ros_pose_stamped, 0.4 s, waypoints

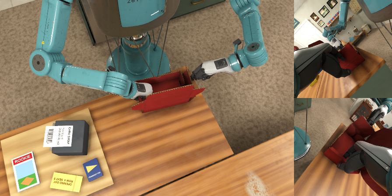R 444 -136 31, -1 -13 -99, 14 98 -13, 0, tips 16 35 124, 17 54 123, 7 45 62. L 475 101 89, -6 -37 -93, 15 92 -37, 22, tips 15 -21 124, 15 -72 125, 6 -44 75. Base. Camera 784 -237 930, -34 13 -93, 37 93 -1
right_pose: {position: {x: 0.4443, y: -0.1356, z: 0.0310}, orientation: {x: -0.068, y: -0.995, z: 0.067, w: 0.002}}
right_gripper: {position: 0.0000}
right_thumb: {thumb_x: 0.0157, thumb_y: 0.0350, thumb_z: 0.1235}
right_index: {index_x: 0.0166, index_y: 0.0542, index_z: 0.1230}
right_middle: {middle_x: 0.0067, middle_y: 0.0454, middle_z: 0.0620}
left_pose: {position: {x: 0.4748, y: 0.1013, z: 0.0889}, orientation: {x: -0.080, y: -0.979, z: 0.189, w: 0.014}}
left_gripper: {position: 0.0217}
left_thumb: {thumb_x: 0.0155, thumb_y: -0.0212, thumb_z: 0.1243}
left_index: {index_x: 0.0152, index_y: -0.0722, index_z: 0.1250}
left_middle: {middle_x: 0.0063, middle_y: -0.0435, middle_z: 0.0745}
base: {forward: 0.0000, left: 0.0000, turn_left: 0.000}

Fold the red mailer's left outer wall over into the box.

right_pose: {position: {x: 0.4444, y: -0.1358, z: 0.0245}, orientation: {x: -0.067, y: -0.995, z: 0.067, w: 0.002}}
right_thumb: {thumb_x: 0.0176, thumb_y: 0.0510, thumb_z: 0.1179}
right_index: {index_x: 0.0176, index_y: 0.0481, index_z: 0.1210}
right_middle: {middle_x: 0.0066, middle_y: 0.0447, middle_z: 0.0624}
left_pose: {position: {x: 0.4672, y: 0.0497, z: 0.0807}, orientation: {x: -0.079, y: -0.978, z: 0.192, w: 0.014}}
left_gripper: {position: 0.0220}
left_thumb: {thumb_x: 0.0157, thumb_y: -0.0212, thumb_z: 0.1243}
left_index: {index_x: 0.0146, index_y: -0.0724, index_z: 0.1250}
left_middle: {middle_x: 0.0062, middle_y: -0.0435, middle_z: 0.0746}
base: {forward: -0.0004, left: -0.0003, turn_left: 0.000}
